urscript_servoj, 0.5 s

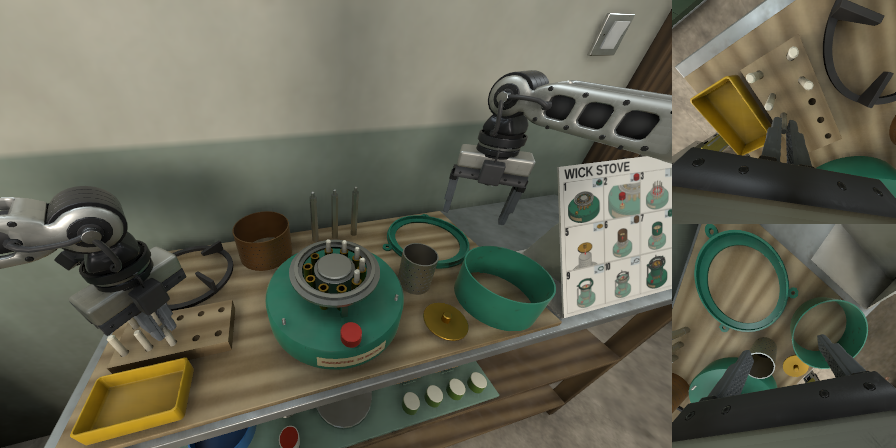R joints 107 55 -101 79 -81 94 -120, 502 -356 183, 0 0 -100, -59 -81 0, 90. L joints 102 53 -109 113 -87 79 -68, 406 220 85, 0 0 -100, 80 -60 0, 9. Torso joints 382. Base. Camera 127 -15 452, 81 -14 -58, -17 -99 0
servoj([1.8637, 0.9535, -1.7650, 1.3807, -1.4169, 1.6457, -2.0963]) # right
rq_move(46) # right
servoj([1.7726, 0.9325, -1.8945, 1.9767, -1.5263, 1.3752, -1.1952]) # left
rq_move(235) # left
set_torso([0.382])
set_base([0.000, 0.000, 0.0000])

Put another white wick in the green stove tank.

servoj([1.8628, 0.9536, -1.7651, 1.3798, -1.4169, 1.6450, -2.0973]) # right
servoj([1.9163, 0.8403, -1.8050, 1.9506, -1.3530, 1.5107, -1.1393]) # left
rq_move(242) # left
set_base([0.000, 0.000, 0.0001])
